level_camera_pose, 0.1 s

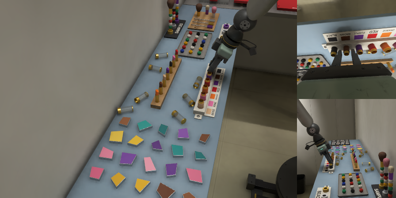R 224 643 950, -39 91 13, -31 0 -95, 30. Base. Camera 689, -2 64 77, 100 3 0
R556661488461591513469500405030 B500500500

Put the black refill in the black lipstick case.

R551653488463592512469499405030
